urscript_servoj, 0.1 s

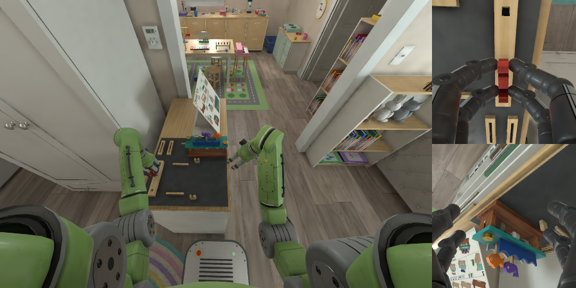R joints -6 -15 51 97 136 143 0, 505 -108 163, 34 24 -91, -71 70 -8, 100, tips 18 -58 147, 18 58 147, -18 58 147, -18 -58 147. L joints 20 -27 86 49 54 -139 -57, 454 323 97, 0 0 -100, 0 100 0, 10, tips 18 12 147, 18 -14 147, -18 -13 147, -18 12 147. Torso joints 724. Base. Camera 120 -9 745, 62 2 -78, 2 -100 -1
servoj([-0.1102, -0.2652, 0.8902, 1.6979, 2.3783, 2.4902, 0.0078]) # right
rq_move(53) # right
set_thumb([0.018, -0.058, 0.147]) # right
set_index([0.018, 0.058, 0.147]) # right
set_middle([-0.018, 0.058, 0.147]) # right
set_ring([-0.018, -0.058, 0.147]) # right
servoj([0.3528, -0.4681, 1.5087, 0.8546, 0.9395, -2.4263, -0.9863]) # left
rq_move(234) # left
set_thumb([0.018, 0.012, 0.147]) # left
set_index([0.018, -0.014, 0.147]) # left
set_middle([-0.018, -0.013, 0.147]) # left
set_ring([-0.018, 0.012, 0.147]) # left
set_torso([0.724])
set_base([0.000, 0.000, 0.0000])

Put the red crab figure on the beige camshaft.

rq_move(52) # right
set_thumb([0.018, -0.057, 0.147]) # right
set_index([0.018, 0.059, 0.147]) # right
servoj([0.3528, -0.4682, 1.5073, 0.8551, 0.9388, -2.4252, -0.9870]) # left
rq_move(255) # left
set_thumb([0.018, -0.012, 0.134]) # left
set_index([0.018, 0.018, 0.128]) # left
set_middle([-0.018, 0.018, 0.128]) # left
set_ring([-0.018, -0.018, 0.128]) # left
